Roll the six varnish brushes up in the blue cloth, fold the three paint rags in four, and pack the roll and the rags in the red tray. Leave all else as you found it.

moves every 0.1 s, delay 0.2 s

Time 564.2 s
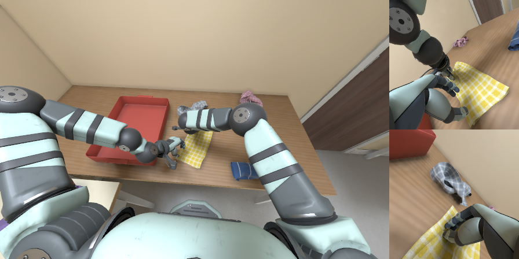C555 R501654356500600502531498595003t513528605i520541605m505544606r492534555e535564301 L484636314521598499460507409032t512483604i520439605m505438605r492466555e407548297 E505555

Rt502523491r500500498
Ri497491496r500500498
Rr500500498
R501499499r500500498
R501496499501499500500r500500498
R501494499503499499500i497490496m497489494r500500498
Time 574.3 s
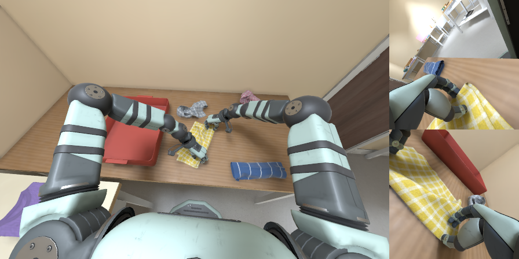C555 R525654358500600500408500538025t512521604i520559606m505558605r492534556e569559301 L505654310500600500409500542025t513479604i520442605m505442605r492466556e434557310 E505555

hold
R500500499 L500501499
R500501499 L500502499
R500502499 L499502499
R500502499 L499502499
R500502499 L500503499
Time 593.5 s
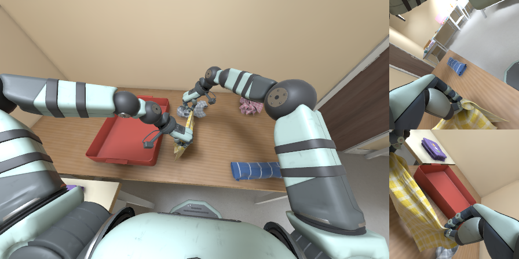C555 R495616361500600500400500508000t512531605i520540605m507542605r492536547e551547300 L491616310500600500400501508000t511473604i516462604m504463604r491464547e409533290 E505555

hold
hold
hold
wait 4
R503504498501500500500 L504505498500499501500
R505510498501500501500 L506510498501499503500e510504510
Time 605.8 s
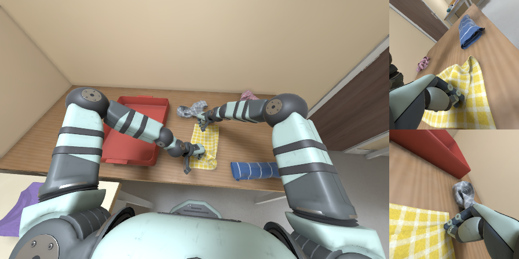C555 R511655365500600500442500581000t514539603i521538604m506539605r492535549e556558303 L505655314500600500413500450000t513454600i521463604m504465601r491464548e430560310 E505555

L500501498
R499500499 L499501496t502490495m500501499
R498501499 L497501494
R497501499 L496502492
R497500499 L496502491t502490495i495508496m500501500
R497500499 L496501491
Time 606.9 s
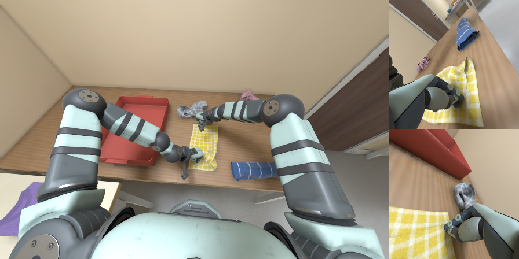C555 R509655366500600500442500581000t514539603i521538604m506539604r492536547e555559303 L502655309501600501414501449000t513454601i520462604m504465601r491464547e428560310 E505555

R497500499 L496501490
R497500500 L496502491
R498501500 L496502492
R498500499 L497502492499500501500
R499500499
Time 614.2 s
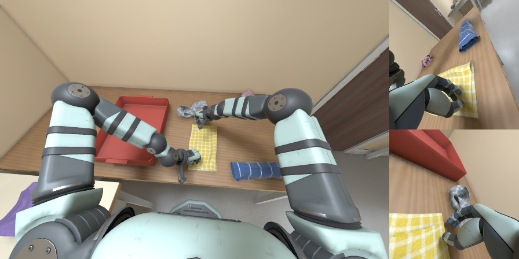C555 R509649364500600500447500585025t513521604i521558606m506559605r492534553e555554302 L499649305500600500419500442018t513475604i521443606m505445604r491466553e427555308 E505555

R527487476500509500500r500500501 L490488521500486501500r500500501
R526489474500509500500 L492490523500486500500
R521494473500510501500 L496494523500485499500
R515498472499511502500 L500498523499484498500e509499502
R511503468498512503500 L504503525498483497500e511506505
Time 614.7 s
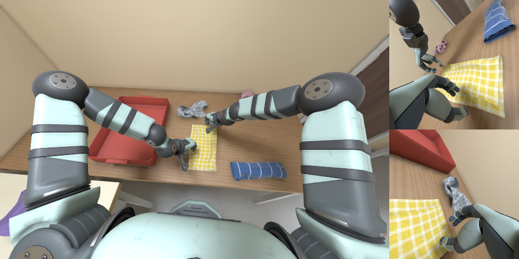C555 R522642353499600501463499593034t512516604i520563605m505562605r492534556e565541297 L494643317500600499437500422034t512484605i520438605m506437605r491466556e427546306 E505555

R509507465499512505500 L507506526498482496500e513509507
R507509466499512505500 L507507523499483495500
R505511470498511505500 L506508518499484496500
R502511481499509504500 L504509511499487497500
R501510491499506503500 L502509504499491497500
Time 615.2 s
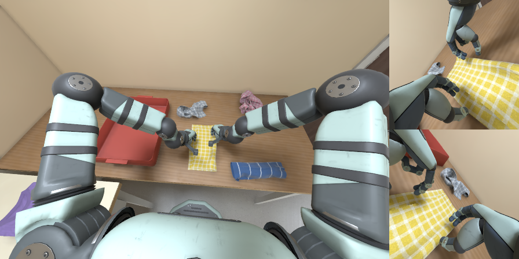C555 R527645335491600499484499599035t512516604i520563605m505562605r492534556e571538294 L497646330508600497465500406034t512484605i520438605m506437605r491466556e433548308 E505555

R500511496499503501500 L500510501499495498500
R500511499 L499511500
R500511500 L500511499
R500510499 L500510498
R500506499 L500506499
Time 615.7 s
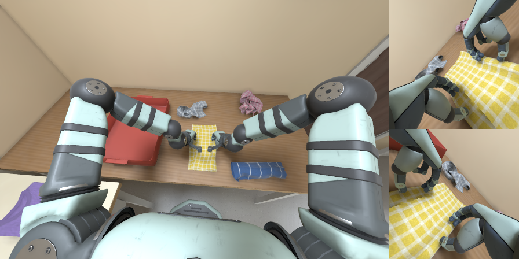C555 R528651332488599499492500600035t512516604i520563605m505562605r492534556e571543296 L498652333512599496477499403034t512484605i520438605m506437605r491466556e438553310 E505555

hold
hold
hold
hold
hold
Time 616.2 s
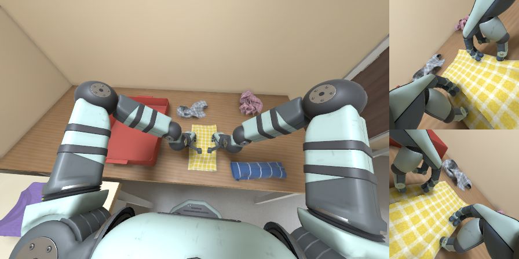C555 R528654332488599499492500600035t512516604i520563605m505562605r492534556e570545297 L498654333512599497476499403034t512484605i520438605m506437605r491466556e438555311 E505555

hold
R498500498
R496501497 L500500499501500500500
R495501497 L500501499
R496501497501500500500 L501501498
R498500498
hold
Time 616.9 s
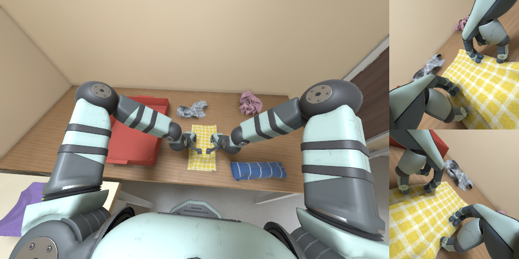C555 R526654331488599499492500600035t512516604i520563605m505562605r492534556e569546298 L498655332512599497476500403034t512484605i520438605m506437605r491466556e438556311 E505555

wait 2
R499500500 L500500499
R499501499 L500502499
R500502499 L500503499
R500502499 L500502499
R500502499 L500503499
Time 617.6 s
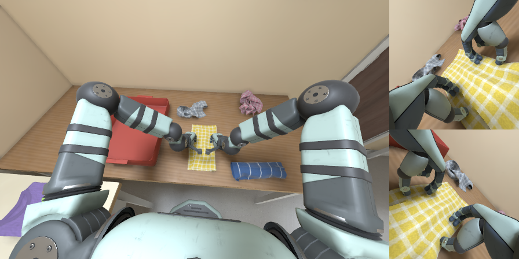C555 R526655331488599500492499600035t512516604i520563605m505562605r492534556e568546298 L498655332512599497476500403034t512484605i520438605m506437605r491466556e439556311 E505555

R499503499
hold
Rm501501501 Lm499500501
hold
Rt501501500
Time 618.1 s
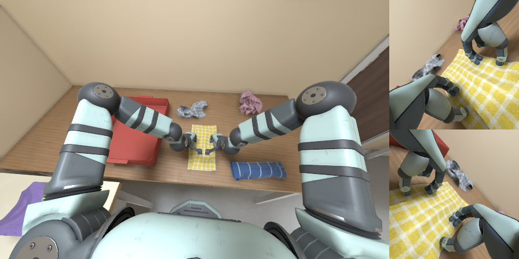C555 R526655332488599500492499600034t512515604i520563605m505562604r492534556e568547299 L498655333512599498476501403034t512484605i520438605m505438605r491466556e439557312 E505555

Rm500502502 Lt501499500
Lt501499499m500499501
hold
Rt500501501
R500502498t500503500i500497500m500498501 Lt500497500i500504500m500502500
Rt500505500i500495500m500496500 Lt500496501i500505500m500504501
Rt500506500i500495500m500495500 Li500506500
Ri500495500m500495500 Lt500496501i500506500m500504501
Rt500505500i500495500m500495500 Lt500495500i500506500m500505500
Rt500506500i500495500m500495500 Lt500494500i500506500m500505500
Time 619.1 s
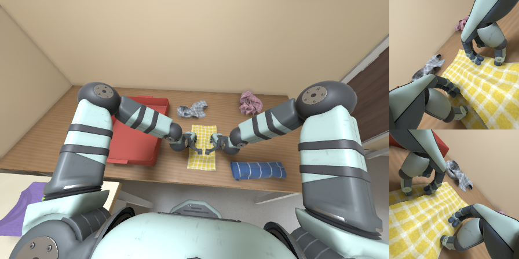C555 R526655332488599500492499600027t513519605i520558605m505559605r492534556e568547299 L498655333512599498476501403027t513482605i520442606m505441605r491466556e439557312 E505555

Ri500495500m500495500 Lt500493499i500506500m500505500
Rt500506500i500495500m500495500 Lt500494499i500506499m500505500
Rt500507499i500495500m500495500 Lt500494499i500506499m500505500
Rt500507499i500494500m500495500 Lt500495500i500506500
Rt500507499i500494500m500495500 L499502498m500504500
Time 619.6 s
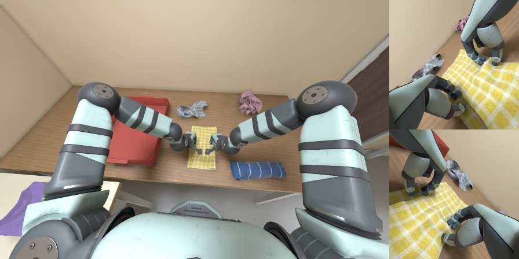C555 R526655331488599500492499600015t513524605i520551605m505552605r492534556e568547299 L498655333512599498476501403013t513475605i520451605m505448605r491466556e439557312 E505555

Ri500494500m500496501 Lt500495500i499505500m500504501
Rt500505500i500493499m500496501 L499503499t500494500i499506499m500504501
Rt500506500i499492498m500495500 Lt500494499i500505498m500504500
Rm500495500 L499503498t500493499m500505500
Rt500507498m499498499 Lt500497499m500505500
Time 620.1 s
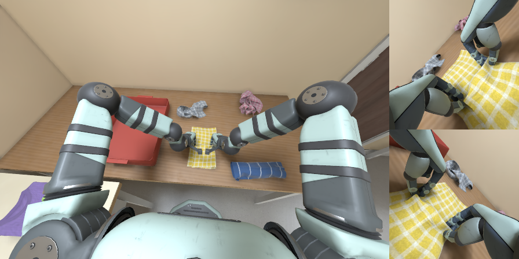C555 R526655332488599500492499600004t513529605i521545606m506545605r492534556e568547299 L498655333512599498476501403002t513471605i520458606m505454605r491466556e439557312 E505555

R500502497t501516495i497491497m499493497r500500498 Li499501500m500505500
Rt502524491i495488495m499490495 Lt501490497i498504499m500503498
Rt502526489i494487494m499489494r500500497 Lt502481494i497506497m499505496r500500498
R501502498 Lt503475490i496509495m499508494
Rr500500498 Lm499508495r500500497
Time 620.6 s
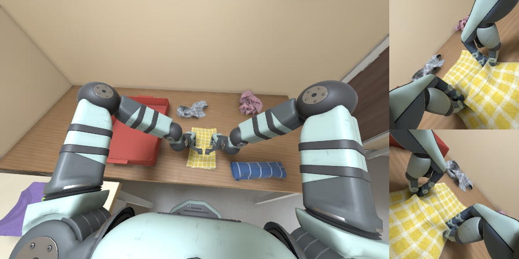C555 R526655331488599500492499600001t513529606i521543606m506543606r492534554e568547298 L498655333512599498476501403000t512472605i520461604m505458605r491466556e439557312 E505555

R500502499i493488495r500500498
Rr500500498 Lt502478491r500500498
R501503499r500500498 Lr500500498
R501503499r500500498 Li496509496r500500498
Rr500500498 Lr500500498
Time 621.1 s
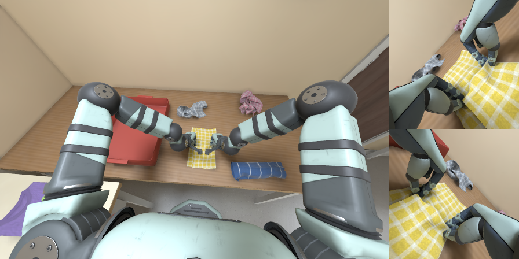C555 R525655331488599500492499600000t513529606i521542605m507542605r492534551e568547298 L498655333512599498476501403000t512468605i520461604m505457604r491466552e439557312 E505555

R501502499r500501498 L498503499r500499498
L498504499r500499498
Li497510496r500499498
Rr500501499 L498503499r500499498
R501503499
Lr500499499
hold
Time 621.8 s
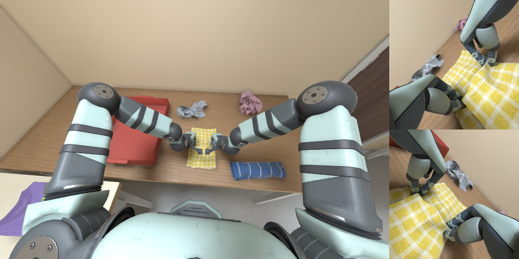C555 R525655331488599500492499600000t513529606i521542605m507542605r492535548e568547299 L499655333512599498476501403000t510469605i517462604m505457604r491465548e439557312 E505555

hold
R501502499
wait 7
R501500499 L498500499
R502496499 L497497499
R502493499499500500500 L498493499
R501491498 L498489499
R501489498 L498488499500500501500
